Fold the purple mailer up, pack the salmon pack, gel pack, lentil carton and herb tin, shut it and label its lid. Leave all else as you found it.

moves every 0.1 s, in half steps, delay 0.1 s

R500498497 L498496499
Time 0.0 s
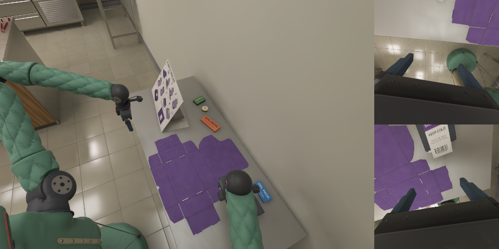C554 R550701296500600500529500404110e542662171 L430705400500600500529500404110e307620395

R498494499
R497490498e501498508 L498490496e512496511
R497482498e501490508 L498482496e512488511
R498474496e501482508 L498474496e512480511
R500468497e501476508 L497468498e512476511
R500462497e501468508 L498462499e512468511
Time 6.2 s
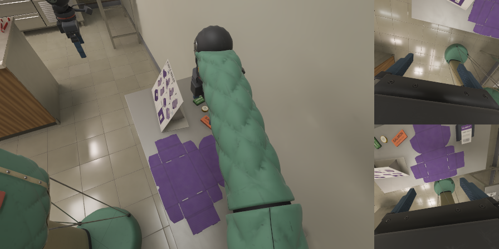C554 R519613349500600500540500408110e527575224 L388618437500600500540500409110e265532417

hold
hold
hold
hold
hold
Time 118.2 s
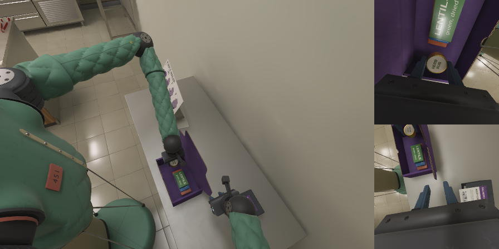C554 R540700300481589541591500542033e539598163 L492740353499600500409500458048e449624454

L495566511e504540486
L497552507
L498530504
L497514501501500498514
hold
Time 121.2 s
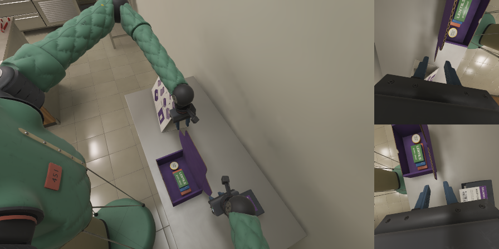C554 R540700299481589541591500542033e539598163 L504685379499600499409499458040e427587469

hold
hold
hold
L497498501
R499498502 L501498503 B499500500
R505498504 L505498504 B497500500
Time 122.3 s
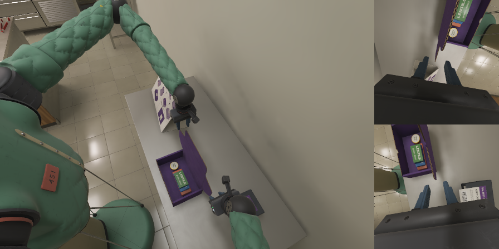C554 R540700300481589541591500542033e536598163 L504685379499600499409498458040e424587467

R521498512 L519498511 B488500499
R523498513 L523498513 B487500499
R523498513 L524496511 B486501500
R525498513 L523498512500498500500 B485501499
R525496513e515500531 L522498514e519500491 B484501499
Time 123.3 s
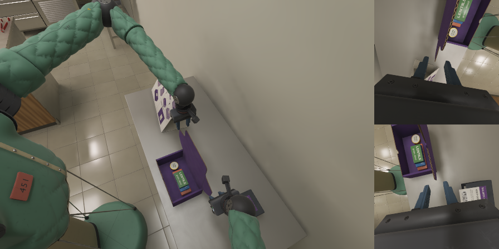C554 R540701300480589541591500542033e525599165 L504685379498600499409498458040e415588458

R525496513 L525498513 B485501500
R523496512e516502529 L521498512 B485501500
R523496512 L520498513 B486501499
R521496512 L519498511e520502489 B487501499
R517498510 L517496510 B489501499
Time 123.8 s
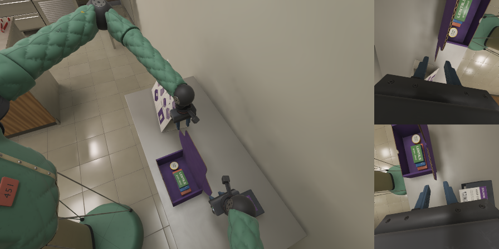C554 R540700300481589541591500542033e519599166 L504685379498600499409498458040e411588454

R516498509 L516496509 B490500500
R514496508 L512498507 B491500500
R510496507 L510498507 B492501499
R507496505 L507496505 B494501499
R503498503 L503496503 B496500500
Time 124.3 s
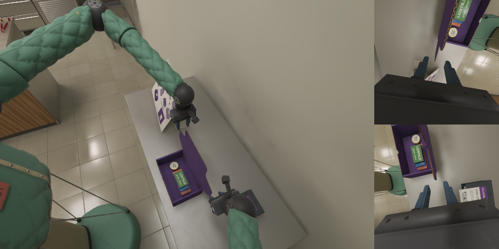C554 R540701300481589541591500542033e516600166 L504685379498600499409498458040e409588451

R501498503 L501498503
hold
hold
hold
hold
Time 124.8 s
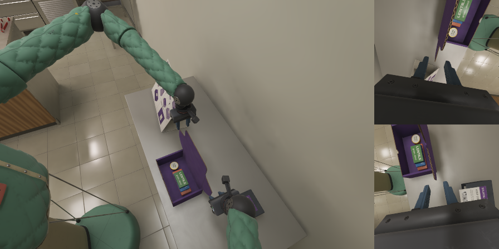C554 R540701300481589541591500542033e515600166 L504686379498600499409498458040e408588451

R489520515499500502500 L509494474
R485544528498500504500 L521492446499500502500
R485554528498500504500 L528496436e566510459
R490550524 L527500444e559504460
R488546523e517530545 L513498464e540506474
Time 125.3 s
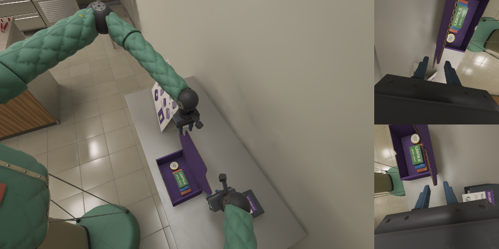C554 R538710305479589540591503542033e519606174 L509685368497600499409497458040e419588444

R485540520e515524541
R485522515e510518531
hold
hold
R498498499500500500467 L499498497500500500460
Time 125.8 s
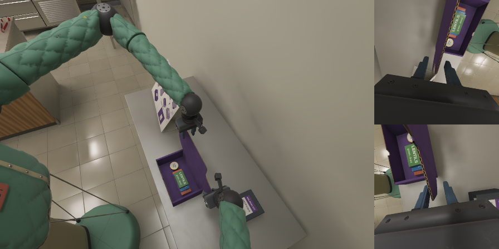C554 R536718308479589540591503542033e520608177 L510685366498600499409497458040e420588444

hold
hold
hold
R497496501
hold
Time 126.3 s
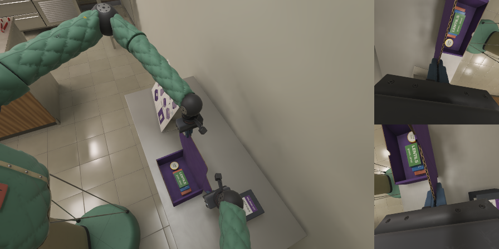C554 R536718308478589540591503542002e520608178 L511685365497600499409497458002e420588444

L495498502502500496500
L491498500506500485500
L487498499512500473500
L484500497515502465500
L484500497516502463500e494496504
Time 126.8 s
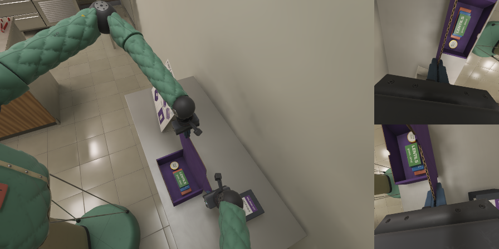C554 R536718308479589541591502542002e520608178 L509685364518598508411520459002e417586446

L486502498516500463500
L486504496516500463500
L486506496518500464500
L486506496517500466500
L486506496517500466500
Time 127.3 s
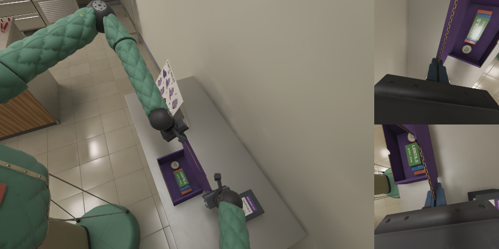C554 R536718309480589541591501542002e520607178 L506686363546586521422551464002e415589447

L488508497516500463500e511534494
L488508497516500463500
L488508497517500466500
L488508497515498465500
Re503514512 L490510498515498465500e519548487
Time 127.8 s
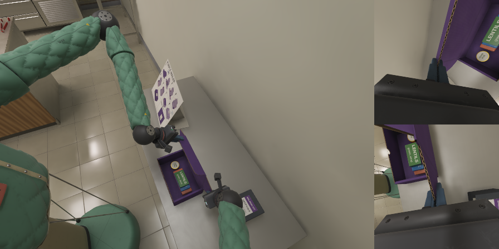C554 R536718309480589540591502542002e520607178 L503688362571563532443578474002e416599447

L490510498518498464500e522550485
L492510499517498466500e522548484
L492510499516500463500e525546478
L494510499516500463500e511566485
L494510499517498466500e489596495
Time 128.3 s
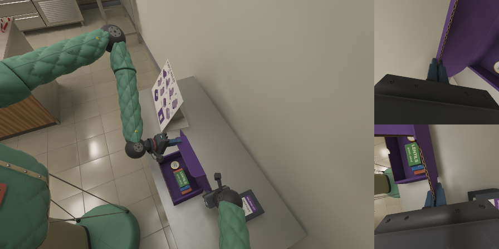C554 R536718308480590540591502542002e520607178 L502692361588527540476596489002e421612443

L493512501516498463500e475612498
L495512502516498463500e469612495
L497512501515498465500e468604493
L497510501516498463500e465602489
L497510501517498466531e466590487
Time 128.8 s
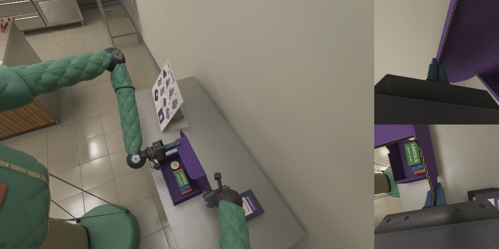C554 R536718308480590539591502542002e520607178 L502696361591490541509600504002e412641442

L497504501510498478500e481556489
L497500501503498493500
hold
L496498500
hold
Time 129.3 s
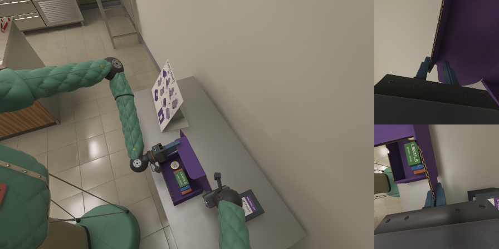C554 R536718308480590539591502542002e520607178 L501696361590484541515599507033e409647441

L497498503499500502500
L492498514494500515500
L487498525487500529500
L484496530485500535500
L483498528483500534500e469462530
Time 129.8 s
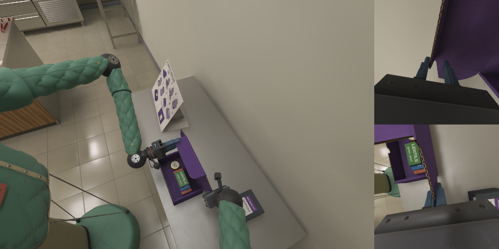C554 R536718308480590539591502542002e520607178 L499696366591506542494600498033e403643447

L485498528482500536500e471454531
L485498528484500537500e469454530
L484498530485500535500e467456529
L484498530485500535500e471454527
L483498528484500537500e474452524
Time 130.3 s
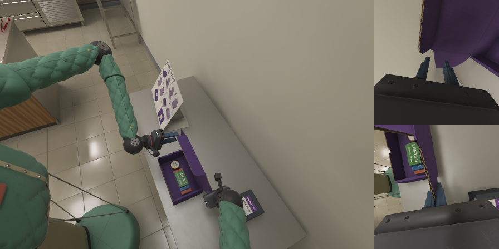C554 R536718308479589540591503542002e520608178 L496697373584538539465592484033e394631455

L484494526482500536500e476452520
L484494526483500534500e477454518
L485492524485500535500e482452516
L486490527485500535500e483452514
L487494525483500534500e484458512
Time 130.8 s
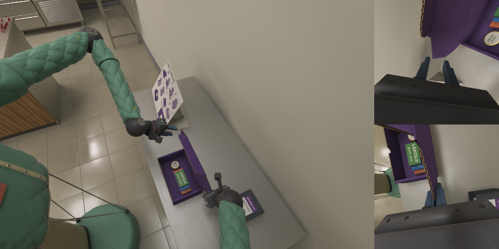C554 R536718308479589540591503542002e520608178 L492695380566569530438573471033e386618460

L489496526480502535500e484458511
L492498523477504532500
L497498521475504528500
L502500516472504525500
L504502515470506524500
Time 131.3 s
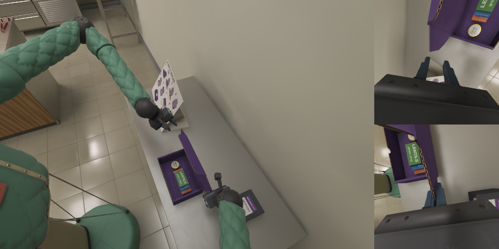C554 R536718308479589540591503542002e520608178 L491696387542590508419541459033e379609463

L507504514469506521500
L512506512466506518500
L513508510466506518500
L513508510467506516500
L514506508465506515500
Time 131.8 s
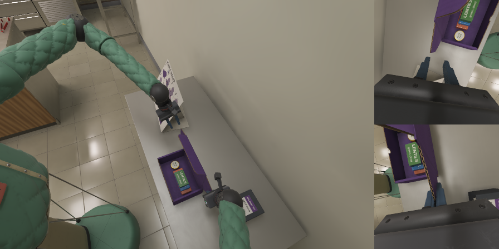C554 R536718309479589539591503542002e520608178 L495698390527594479412516456033e376608464

L514506508465506515500
L514508508467506516500
L507502503481504509500e526516492
hold
hold
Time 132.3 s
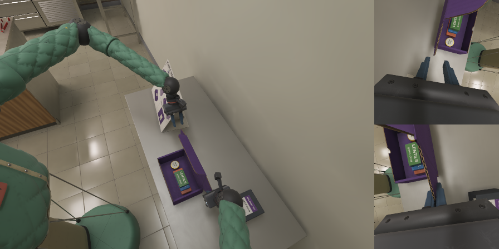C554 R536718309479590539591503542002e520608178 L498700392517589458409497458033e377612464

L497496497500500500500
hold
hold
hold
hold
R498494499 L497498497
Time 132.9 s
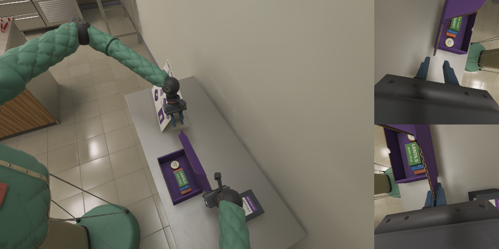C554 R536718309479590539591503542002e520608178 L498700392517589458409497458033e377612464

L497498497
hold
hold
L510520493501502498500
L521542487502504496500
L520552478502504496500
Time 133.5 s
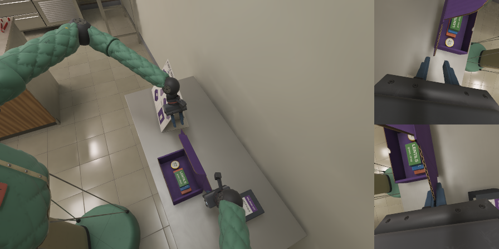C554 R536718309479590539591502542002e520608178 L500705390517589458409498459033e381615462

L515552476
L509552474e544530480
L508548473e544526480
R496494498 L504528482
hold
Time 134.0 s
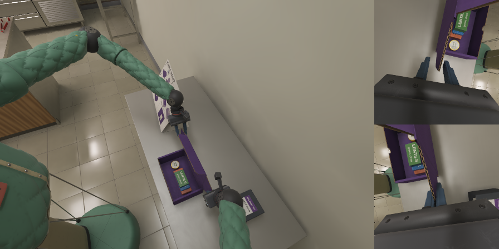C554 R536718309479590539591503542002e520608178 L504718384518589458408499460033e388621459

hold
L496496498500500500467
hold
L498498499
hold
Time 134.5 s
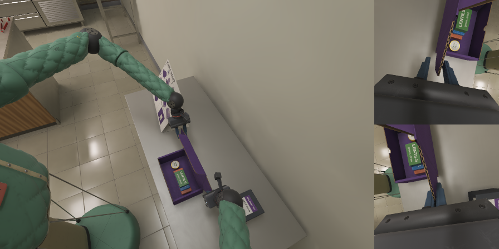C554 R536718309479590539591503542002e520608178 L504718384518589458408499460010e388621459

hold
hold
R496494498501502503500 L498496499501498498500
R492494499502516501500 L493496497503484499500
R487496499503530499500 L486498492503468499500
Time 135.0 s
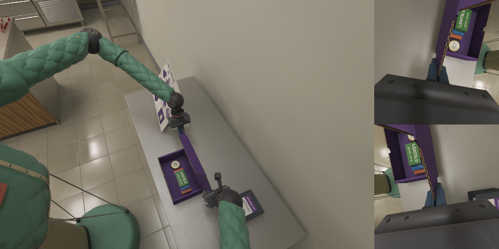C554 R536718308482590541593502537002e520607177 L503718384519589459411499455002e387620460

R483494499503536497500 L482498490501462498500
R481494498503538499500e503488508 L483496488500462500500
R481494498502538501500 L486496487500462500500
R482498501502538501500 L487500485502464501500
R481498503502538501500 L488500484501462503500
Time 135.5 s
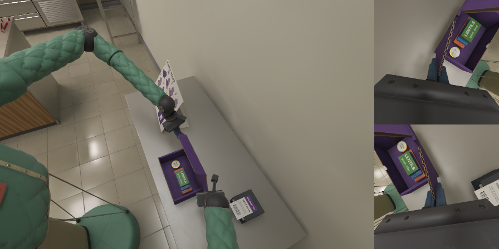C554 R532717308499589545600500502002e519602175 L500718382534589469432500427002e382619461

R479498502500538500500 L488500484499462502500
R479498504502538501500 L488498482502462501500e511514494
R479498504502538501500 L488500482502464501500
R479496504500538500500 L491500481500464500500
R480498506501538498500 L491500481500462500500
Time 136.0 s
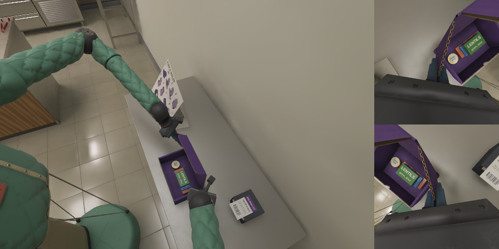C554 R527717309515589542594500466002e518609173 L497718378542589483462500407002e381624461

R479500508503538497500 L491500481501462498500
R479500508504538495500e503540519 L491502481502464495500
R479502508505536493500 L492504479503464493500
R481502509505536493500 L492504479501464492500e523538482
R480502511505536493500 L493504477501464492500
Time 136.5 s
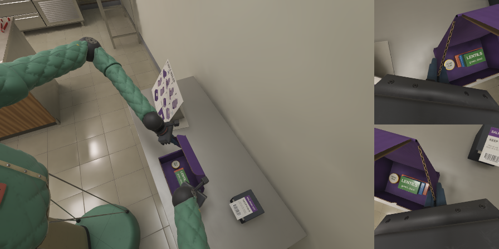C554 R523718311533587536576498435002e518620175 L495718373550587500497502400002e383634458

R482500512508536492500 L494502478501464492500
R482502512508536492500 L496504479500464491500
R482502512508536492500e503544538 L496504479500464491500
R484502512508536492500e504542541 L498504479500466491500
R485502513510534491500e501544538 L500504480499466488500
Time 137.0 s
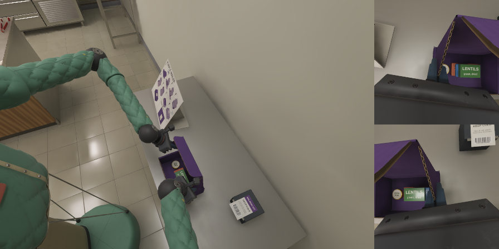C554 R519719313550583526548499412002e518632183 L495719368554582519532501405002e388645453

R485506509510528487500e497546536 L496508483501474483500
R482510505513520481500e493546525 L491512485505482478500
R483516499514510473500e489548515 L486518487510490472500
R483518495514502467500e486548507 L483520488514498467500
R481520494515500465500e484548506 L482522490515500465500
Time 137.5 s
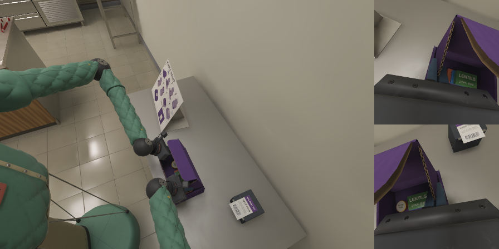C554 R515723314569567527534503406002e515644187 L493723365567567533546498411002e387657448

R483520495514500463500e483550510 L486524492515502465500
R487524494512496462500e483548510 L487526494517504466500
R489522495511494465500e487538510 L486526496517506470500
R493514497505494478500e492522508 L491516496513504481500
L495504498505502493500
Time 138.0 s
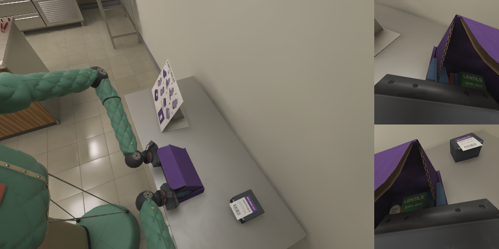C554 R513729313584542535537502407002e511655188 L490729364583541538543497410002e383666445

hold
R496496498501500498500
hold
hold
L499500497500500500530
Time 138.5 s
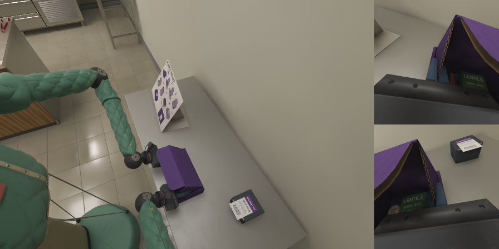C554 R512729313584541535537502407002e511655188 L490729364583541538543498410002e382666445

hold
hold
hold
L492494499
L459478484e493496506
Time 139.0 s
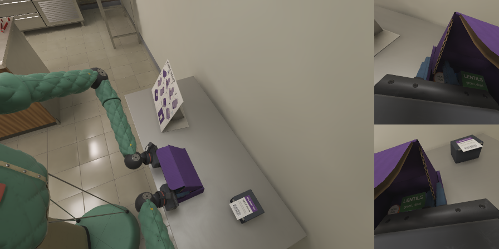C554 R512729313584541535537502407002e511655188 L490729364583541538543498410032e382666444

L423460466500500500468e483498508
L407450459e476500509
L408448466499500502500e474498510
L415436480498500510500e471482520
L430424491495502515500e476466524
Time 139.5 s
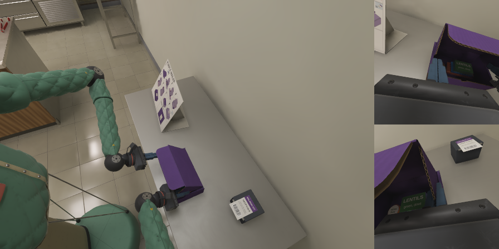C554 R512729313584541535537502407002e511655188 L465714355581546537542498409000e375664448

L468412484495502517500e509466515
L506406467495500517500e550472500
L539416456495500517500e582480483
L559434450493502516500e593484471
L579464445492502518500e599494463
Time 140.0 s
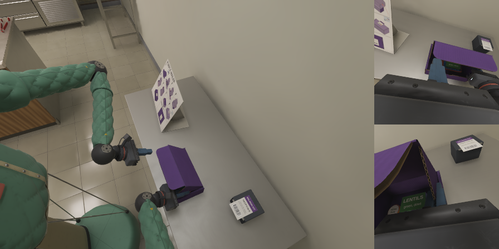C554 R512729313584542535538502407002e511655188 L471695347574559533541499409000e388658447

R498496499 L589494447495500517500e594504454
L592510449495500515500e588508449
L587516451494502515500e576508451
L556528468495502511500e543512467
R498496499501500498530 L522534486e512514483
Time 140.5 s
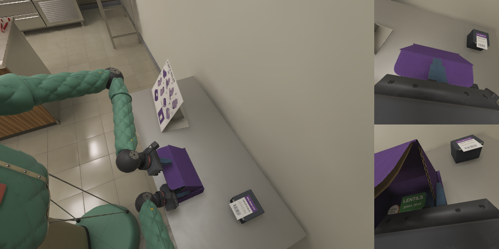C554 R512729313584541535538502407002e511655188 L493698335565571529541500409000e409660435

R497496501 L502522496
L497506501
hold
hold
hold
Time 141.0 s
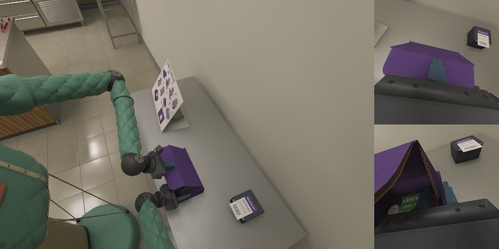C554 R512729313584541535538502407032e511655188 L494701334565571529540500408000e409662434

R492496499
R461480485e498502495
R426462470e495502487
R416454459497498501500e494496478
R424458454495494502500e494488469
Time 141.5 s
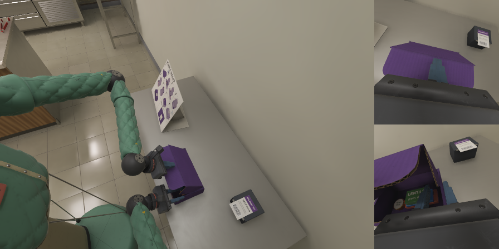C554 R500723307584542536538502408032e510655185 L494701335565571529540500408000e409662434

R467472451488486503500e500460445
R511486446480476506500e503426425
R534492443477474507500e500410415
R538492443476472509500e493406416
R535492450476472509500e491410426
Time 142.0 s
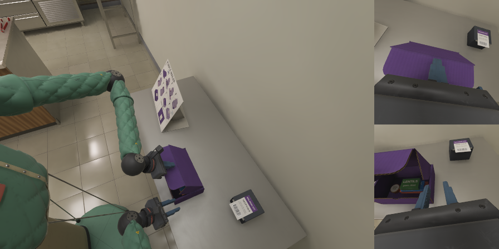C554 R501719292573553543556490418032e509637165 L494701334565571529540500408000e409661434

R536488459476472509468e491414441 L494500499
R538486478478472510500 L486510498
R543486493475472511500e498436475 L478522495
R545484511475474511500e505450489 L476528494
R547482523476474509500e519446517 L477530492
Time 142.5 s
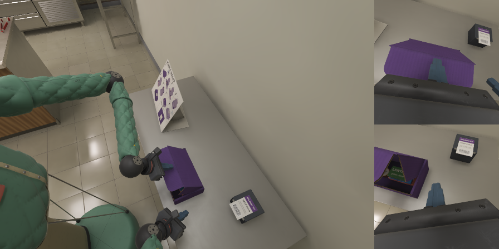C554 R513716287555569547577480439000e507618154 L491705333565570529540500408000e407664433

R546480534476472509500e530440537 L477530492
R546480540476472509500e529452543 L477530492
R542484543478474510500 L479530493
R536488547478474510500e537452569 L481528494
R528492550477472507500e537462575 L486516496
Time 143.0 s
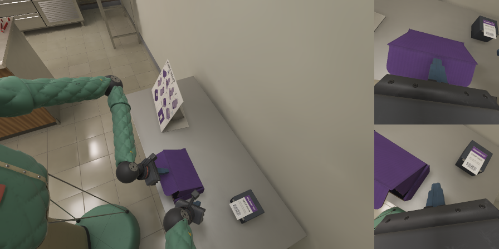C554 R526712299535584542592477469000e515604165 L486714331565570529540500408000e405669432

R521498551476472509500e535472579
R514504557476472509500e536482592 L496500500
R508508560476474509500e537476606 Le500502500
R504512565476474509500e534478611
R501514566477472507500e527500602
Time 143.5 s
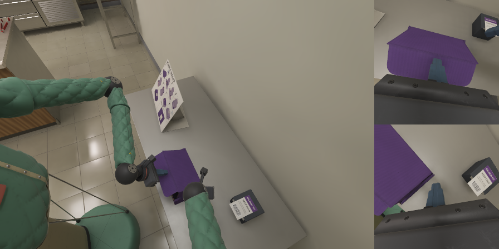C554 R530715315519594529598481499000e524597189 L485715331565571529540500408000e404670432

R498516565476472509500e524510604 Le500500500
R499516563476474509500 Le505494502
R500514564477474507500
R500516564477472507500
R500522565476472509500
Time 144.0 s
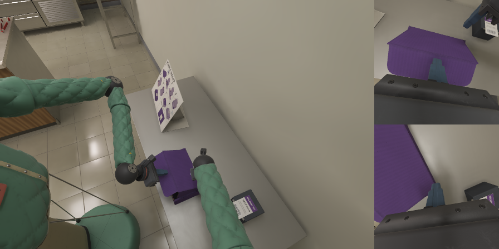C554 R531720331506599513596491525000e528597217 L485715331565571529540500408000e405669432

R497532566479474508500
R492554562484480506500e495550611
R486576551489488504500e490564598
R482588540e487576579
R479590532e484578565
